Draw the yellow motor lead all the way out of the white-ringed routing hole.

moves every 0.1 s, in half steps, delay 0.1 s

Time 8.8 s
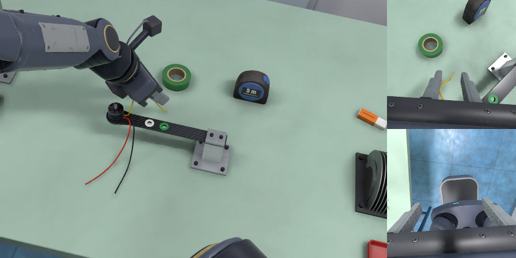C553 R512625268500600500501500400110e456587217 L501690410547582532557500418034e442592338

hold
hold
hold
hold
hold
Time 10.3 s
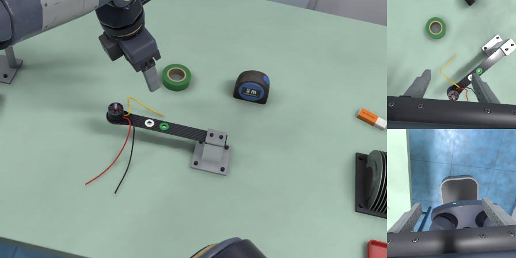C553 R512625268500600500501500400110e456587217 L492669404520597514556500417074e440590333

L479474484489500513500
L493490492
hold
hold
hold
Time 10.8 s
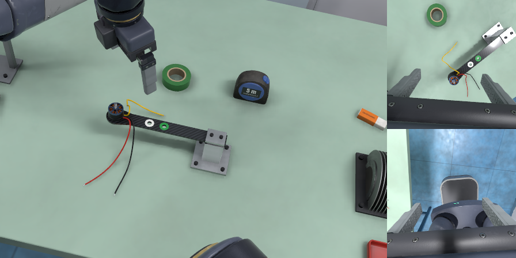C553 R512625268500600500501500400110e456587217 L489665402511599507556500417110e440590333

hold
hold
hold
hold
hold
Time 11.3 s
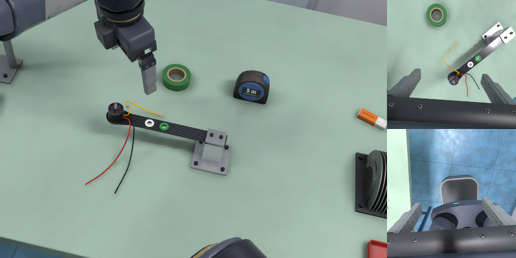C553 R512625268500600500501500400110e456587217 L489665402512599507556500417110e440590333

done
